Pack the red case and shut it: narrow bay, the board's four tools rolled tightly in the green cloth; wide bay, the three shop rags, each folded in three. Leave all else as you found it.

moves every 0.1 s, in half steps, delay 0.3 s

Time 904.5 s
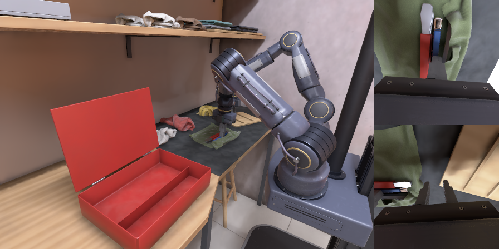C523 R569613531507600494561500580028e624508512 L549620493499600500576501435000e536526424

L502504496
L504504492
L506504491
L506506491499500498500
L509504492
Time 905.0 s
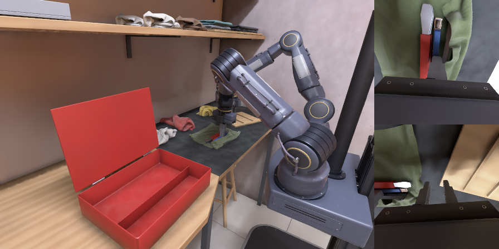C523 R569613531507600494561500580028e624508512 L549621493499600501576501435000e536526424

L509504492
L509504492
L509504492
L509504492
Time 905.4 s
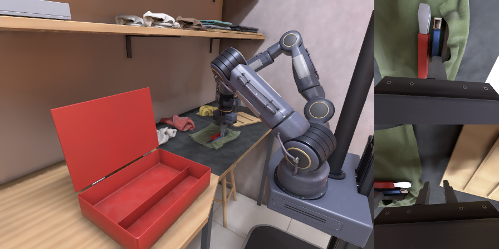C523 R569613531507600494561500580028e624508512 L551620492500600500576501435000e536526424

L509504492
hold
hold
hold
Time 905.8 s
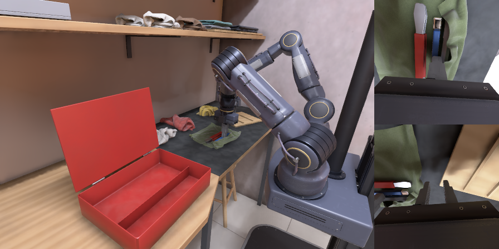C523 R569613531507600494561500580028e624508512 L552620491500600500576501435000e537525423

hold
L501500497
L499496498500500500510
L497496499500498500509
L497496499500498500516
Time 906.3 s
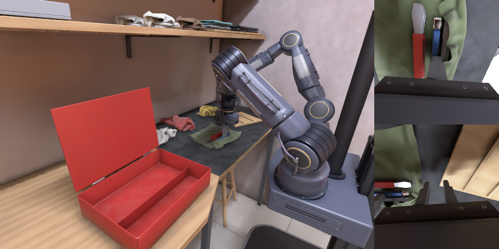C523 R569613531507600494561500580028e624508512 L552620491500600500576500435000e537525423

L498498501500500500500
L497498502
hold
hold
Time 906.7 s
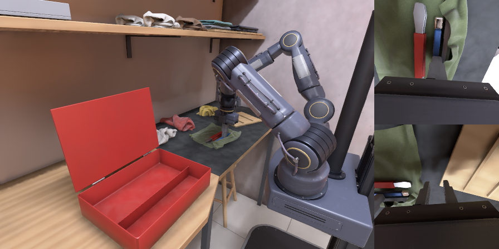C523 R569613531507600494561500580028e624508512 L552620491500600500577500436002e537525423

L501502497
L501506497
L501510497
L502510499e492512503
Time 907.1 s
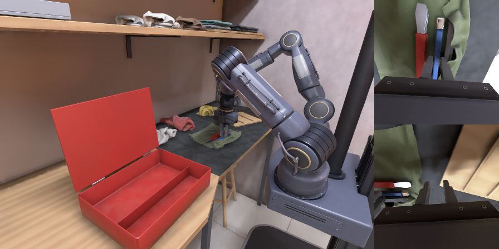C523 R569613531507600494561500580028e624508512 L551620491500600500577500436016e537525423

L502510499
L501510497
hold
hold
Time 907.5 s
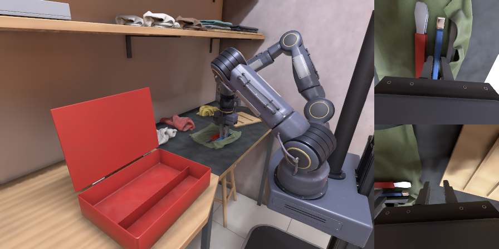C523 R569613531507600494561500580028e624508512 L551622491500600500577500436016e536526424

L502498499
hold
hold
hold
L501498497500500500496
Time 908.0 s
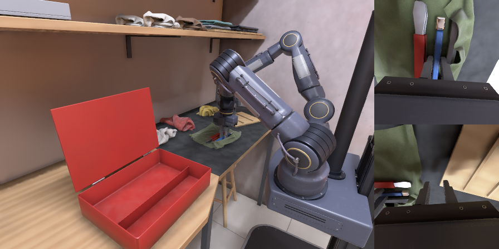C523 R569613531507600494561500580028e624508512 L551623491500600500577500436016e535527424

hold
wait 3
L502500499500500500497
hold
L502500499500500500497
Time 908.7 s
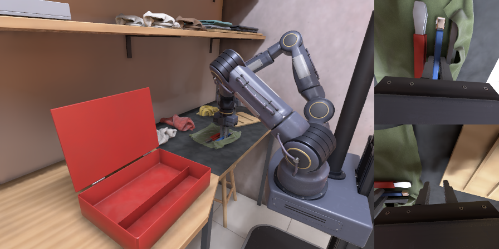C523 R569613531507600494561500580028e624508512 L551623491500600500577500436012e535527424

L501500497500500500497
L501500497500500500497
L499500498500500500497
L500500500500500500497
L502500499500500500497
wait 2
L499494498
L497490499
L497484502
L497480502
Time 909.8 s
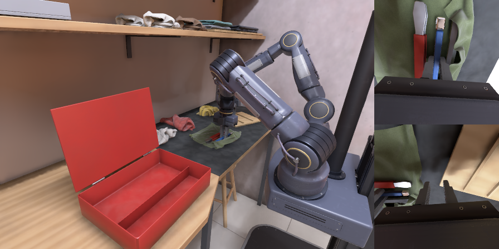C523 R569613531507600494561500580028e624508512 L551623491500600500577500436012e535527424

L497480502
L495482503
L490488507501502502500
L487492509
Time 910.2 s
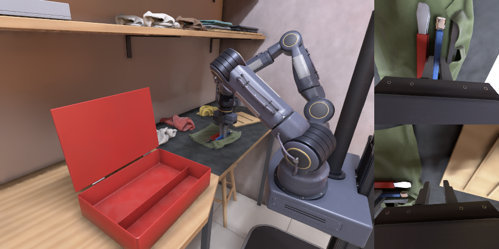C523 R569613531507600494561500580028e624508512 L551620492500600500577500436012e536526424

L483496511500502500500
L483498511500504500500
L483500511
L485500510
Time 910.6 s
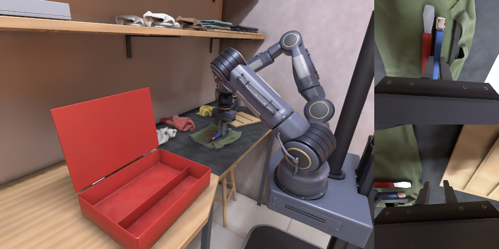C523 R569613531507600494561500580028e624508512 L548618494499600500576500435012e536526423

L489502505500502500500
L496502501
L499504498
L500504500
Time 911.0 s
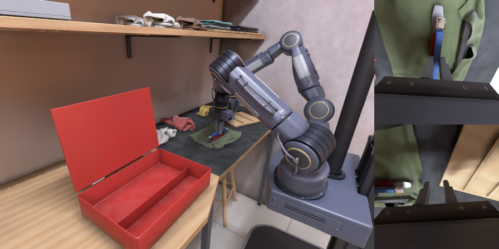C523 R569613531507600494561500580028e624508512 L545618496500600500575500434012e535528425

hold
hold
hold
L501498497502500499510
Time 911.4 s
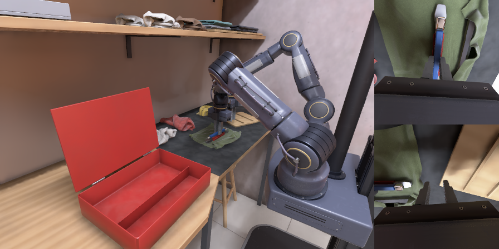C523 R569613531507600494561500580028e624508512 L544619497500600500574500433012e535529425

hold
hold
hold
hold
hold
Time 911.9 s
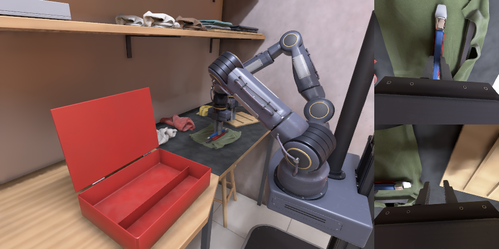C523 R569613531507600494561500580028e624508512 L544619497500600500574500433018e534529425

L501498497500500500514
L502494499
L502494499500500500506
L503496498500498500500
L502498496500496500506
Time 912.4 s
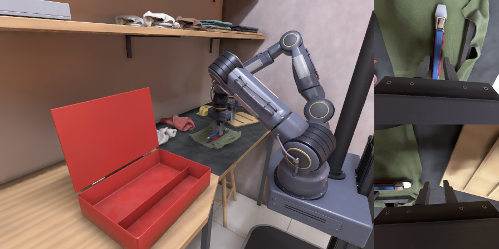C523 R569613531507600494561500580028e624508512 L544619497500600500574500433036e534529425

L502498496
L502498496
hold
hold
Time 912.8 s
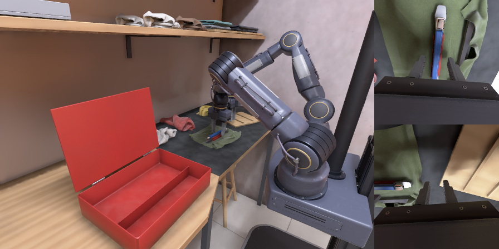C523 R569613531507600494561500580028e624508512 L544618497500600500575500434048e535528425

hold
L504500495500498500500
L506502494
L507506496
L503510498
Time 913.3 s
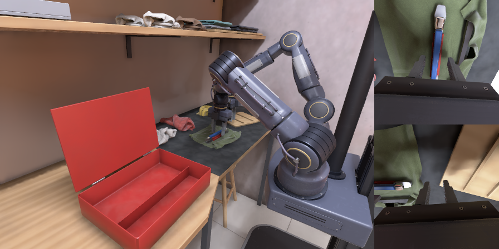C523 R569613531507600494561500580028e624508512 L545618496500600500575500434048e535528425

L502512496
L501512497
L501514497
L501512497
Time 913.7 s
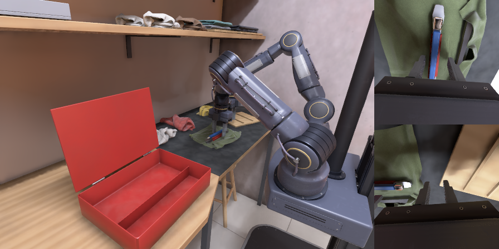C523 R569613531507600494561500580028e624508512 L546620496500600500576500435048e535528425

L501506497
hold
hold
L502498499500500500497
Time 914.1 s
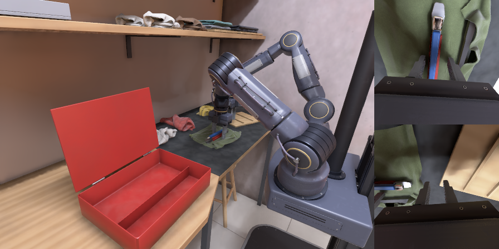C523 R569613531507600494561500580028e624508512 L546623496500600500576500435048e535529426

hold
hold
hold
hold
hold
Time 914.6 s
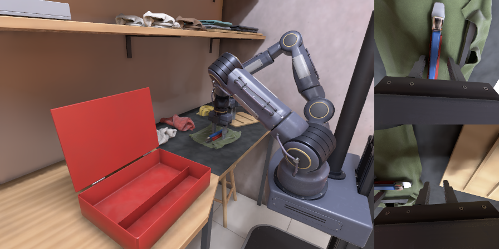C523 R569613531507600494561500580028e624508512 L546623496500600500576500435046e535530426

L501500497501500502497
hold
L502498499500500500497
L500498500
hold
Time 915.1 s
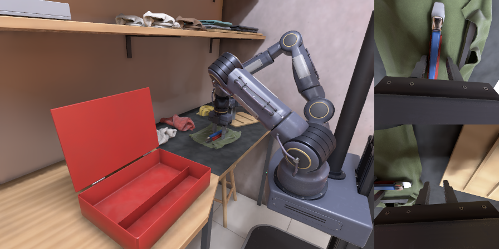C523 R569613531507600494561500580028e624508512 L546623496500600500576500435042e535530426

hold
L501498497500500500497
hold
L501498497500500500497
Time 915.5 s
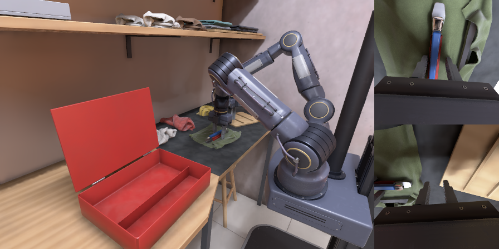C523 R569613531507600494561500580028e624508512 L545623496500600500576500435039e535530426

hold
L502498499500500500497
hold
L502500499500500500497
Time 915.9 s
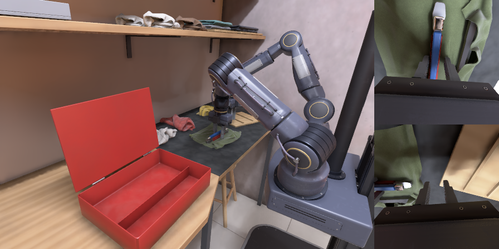C523 R569613531507600494561500580028e624508512 L545623496500600500576500435033e535530426

L501500497
L501500497501500502497
L501498497
L502498499500500500497
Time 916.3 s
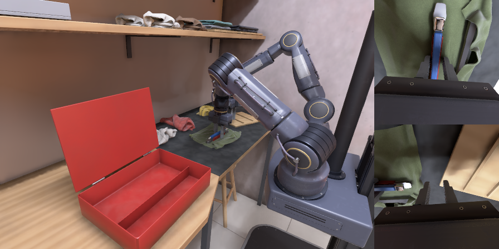C523 R569613531507600494561500580028e624508512 L546623496500600500576500435027e535530426

hold
hold
L501498497
hold
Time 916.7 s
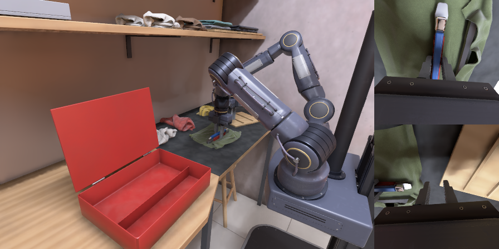C523 R569613531507600494561500580028e624508512 L546623496500600500576500435021e535530426

L504498495
L506498494
L506498494
L506498494
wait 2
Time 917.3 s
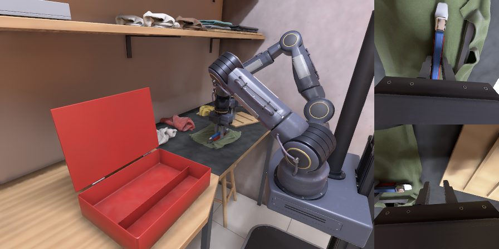C523 R569613531507600494561500580028e624508512 L546623495500600500576500435021e535529426

hold
L502500499500500500511
hold
hold
L501498497
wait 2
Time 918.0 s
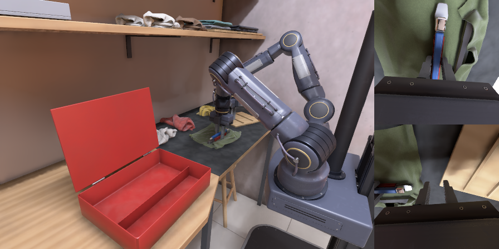C523 R569613531507600494561500580028e624508512 L547623495500600500576500435021e535529426

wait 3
L502488499
L502472499
L499462498
L498462497499500498497
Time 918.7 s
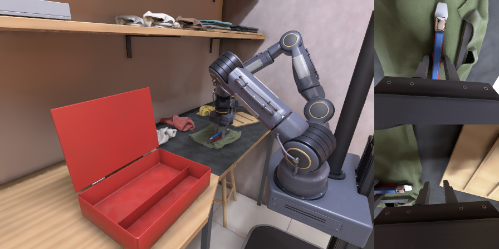C523 R569613531507600494561500580028e624508512 L547623495500600500576500435032e535529426

L493468490494500492500
L485474481488500486500
L478480474484500480497
L477484472483500478500
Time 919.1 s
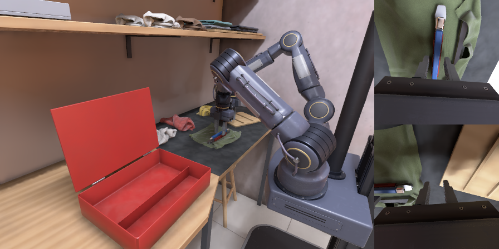C523 R569613531507600494561500580028e624508512 L547617495500600500576500435032e536526424

L483488478487500485500
hold
L499498496499500498500
hold
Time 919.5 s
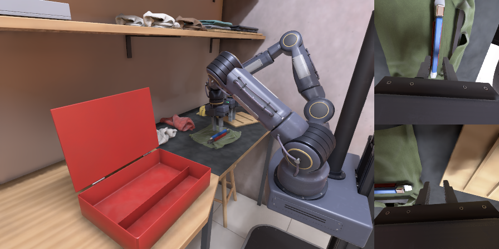C523 R569613531507600494561500580028e624508512 L542612490513599490575483436026e532529422

hold
R502496492501490502500 L496498491498500501500
R503494483501474504500 L489496481497500499500e489504488
R503492479501464504500 L485494474
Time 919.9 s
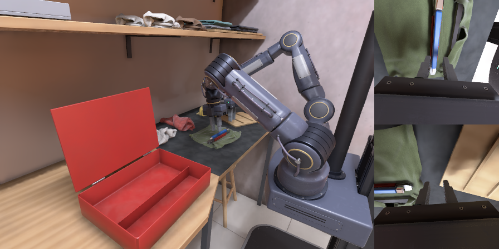C523 R569613531507600494561500580028e624508512 L541612489516598487574479436026e531530422

R503492479501462504500 L484494472499500498500
R503492479501462504500 L484494472499500498500
R504492478501462504500 L484496472498500497500
R502490477501464504500 L484496472
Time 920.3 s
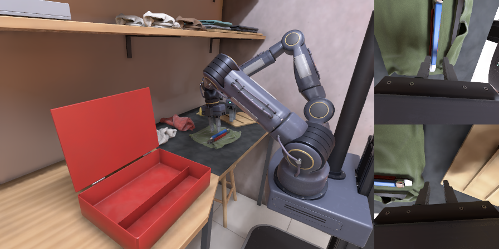C523 R569612529506600496548501588028e626507511 L539611486516598486574478437026e530530420

R502490477501462504500 L484496472499500498500
R503492479501462504500 L484494472499500498500
R504492478502462503500 L484494472496500498500
R502494474502464503500 L489496481
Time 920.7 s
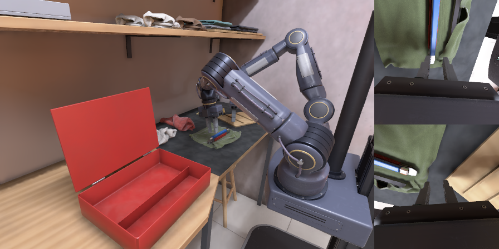C523 R569610524504600497522502598028e629506510 L536610481518597485574476437026e528529415

R500496471502462503500 L496498491
R497498466501462502500
R492498460501462502500
R490500453500462500500 L501498497
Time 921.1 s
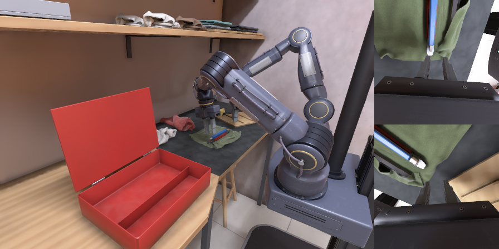C523 R570609520501600499494501600028e632504509 L533610476519597483573474437026e527528412

R490504446500462500500
R489506445500464500500
R486506444500464500500
R486506444498462501500e479508505
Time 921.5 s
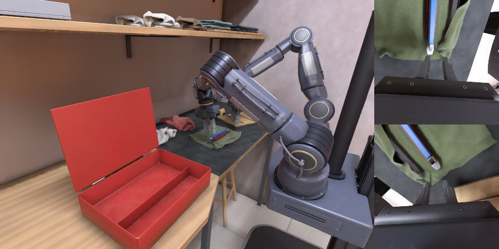C523 R568609512500600500467500594028e631504508 L533610476519597483573474437026e527528411

R486504444498462501500e479508505
R489506445500462500500e477508501
R488506443500464500500
R492504460500474500500
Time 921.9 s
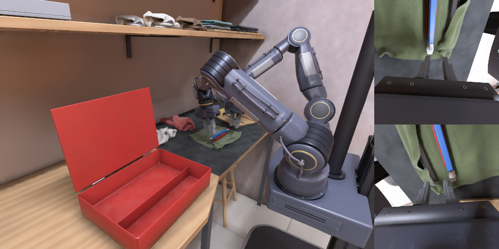C523 R565611500500600500443500582028e627505508 L532609476519597483573474437026e527528411

R495500482
R499498496
hold
hold
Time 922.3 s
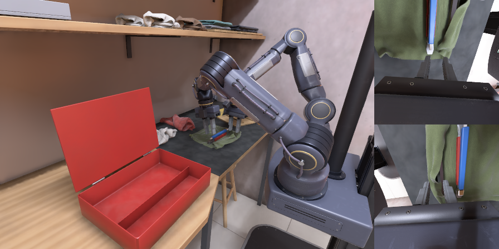C523 R563612490500600500424500566028e623506508 L532610476519597483573474437026e527528411

R502500499493500493500
R499504498485500481500
R498506497478500474500
R497504495474500472497
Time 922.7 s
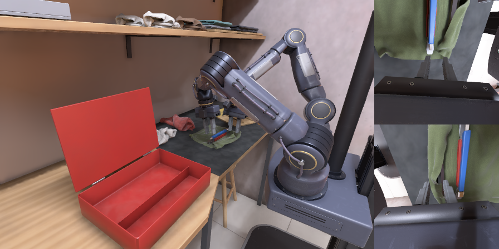C523 R563612490501600500424501565028e623506508 L532609476519597483573474437026e527528411

R499504496478500474500
R499506496480500477500
R501508497486500483500
R501508497489500488500
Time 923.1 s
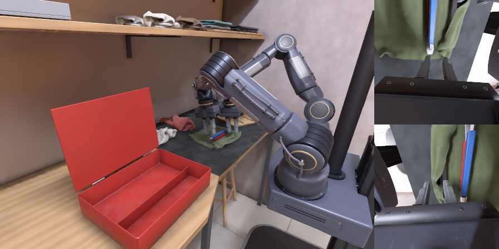C523 R562613489517598486426522563028e616512513 L532610476519597483573474437026e527528411

R503508498496500493500
R503508498498500497500
R507506496499500498500
R508502494
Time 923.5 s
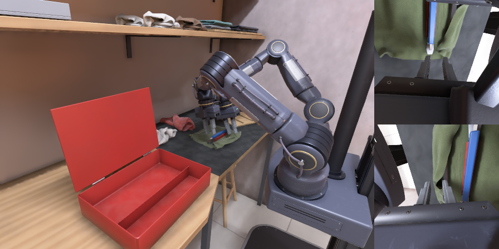C523 R562614489529592475430538560025e610518516 L532609476519597483573474437026e527528411

R512498492
R511498491500500500500
R511498491
R511500491500500500494
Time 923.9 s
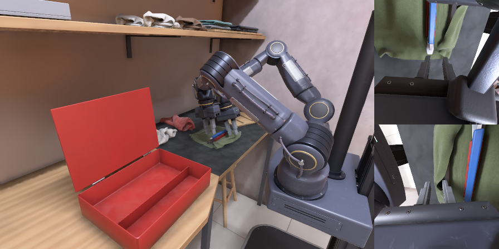C523 R563616488531591474430541559025e609519517 L532609476519597483573474437026e527528411

hold
R502502499500500500487
R498502504
R496502505500500500490
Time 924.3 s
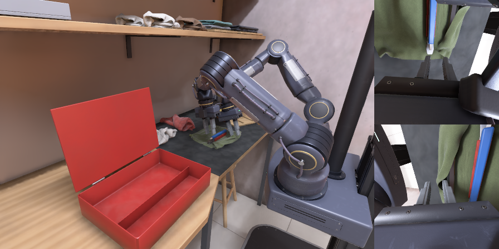C523 R565616486531591474430541559025e610518517 L532609476519597483573474437026e527528411

R495502503
R495502503500500500495
R495502503
R498502504
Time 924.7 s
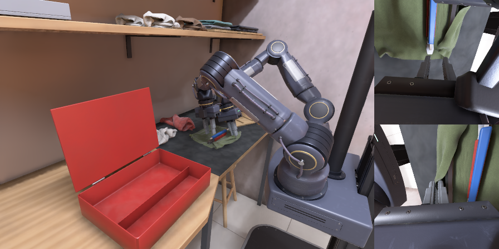C523 R564616487531591474430541559006e610519517 L532609476519597483573474437026e527528411

R498500501
hold
hold
hold
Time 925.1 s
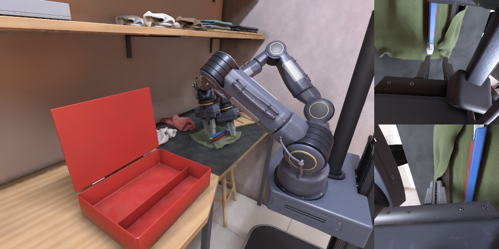C523 R563617488531591473431541559002e609520517 L532609476519597483573474437026e527528411

hold
R499490503501500502500
R498482504502500503500
R495478503503500505500
R495478503
R493480504504500502500
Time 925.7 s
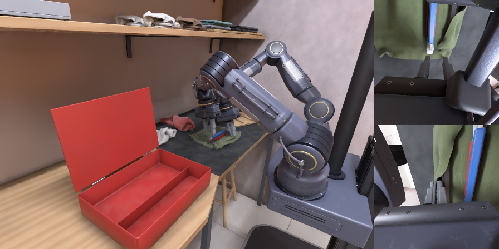C523 R563616488531591474430541559002e609520517 L532609476519597483573474437026e527528411

R492482506504500502500
R490486507
R490486507502500503500
R490486507
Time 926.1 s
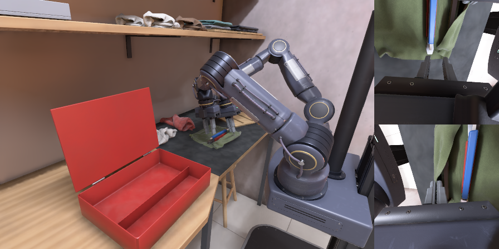C523 R561612489529593476429538560002e611517516 L532609476519597483573474437026e527528411

R492486506502500503500
R495490503
hold
hold
